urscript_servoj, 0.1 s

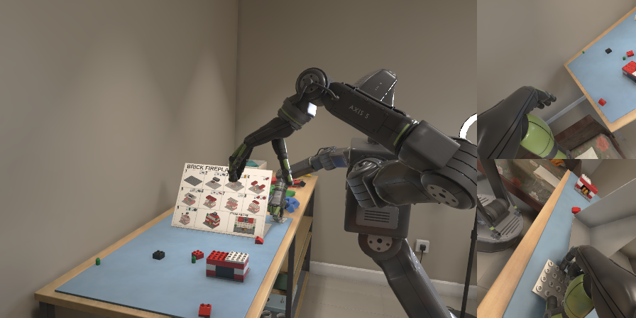R joints 67 65 -100 42 142 -80 -121, 400 -530 812, -1 0 -100, 12 99 0, 30, tips 16 16 108, 16 78 108, 6 43 70, -10 40 62, -21 40 56. L joints 59 118 -19 123 115 -81 20, 276 402 1228, 0 0 -100, -100 0 0, 96, tips 15 12 123, 21 -106 124, 4 -106 125, -13 -107 122, -28 -104 102. Torso joints 438. Base. Camera 98 1180 1410, 28 -94 -18, -96 -29 3
servoj([1.1753, 1.1417, -1.7415, 0.7330, 2.4815, -1.3938, -2.1185]) # right
rq_move(176) # right
set_thumb([0.016, 0.016, 0.108]) # right
set_index([0.016, 0.078, 0.108]) # right
set_middle([0.006, 0.043, 0.070]) # right
set_ring([-0.010, 0.040, 0.062]) # right
set_little([-0.021, 0.040, 0.056]) # right
servoj([1.0290, 2.0676, -0.3309, 2.1393, 2.0115, -1.4065, 0.3555]) # left
rq_move(0) # left
set_thumb([0.015, 0.012, 0.123]) # left
set_index([0.021, -0.106, 0.124]) # left
set_middle([0.004, -0.106, 0.125]) # left
set_ring([-0.013, -0.107, 0.122]) # left
set_little([-0.028, -0.104, 0.102]) # left
set_torso([0.438])
set_base([0.000, 0.000, 0.0000])

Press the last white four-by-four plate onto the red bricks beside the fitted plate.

servoj([1.1731, 1.1401, -1.7414, 0.7301, 2.4830, -1.3933, -2.1198]) # right
rq_move(216) # right
set_thumb([0.016, 0.018, 0.107]) # right
set_index([0.016, 0.074, 0.108]) # right
set_middle([0.006, 0.043, 0.069]) # right
set_ring([-0.010, 0.040, 0.060]) # right
set_little([-0.020, 0.040, 0.055]) # right
servoj([1.0279, 2.0673, -0.3296, 2.1392, 2.0113, -1.4066, 0.3560]) # left
set_base([0.000, 0.000, -0.0002])
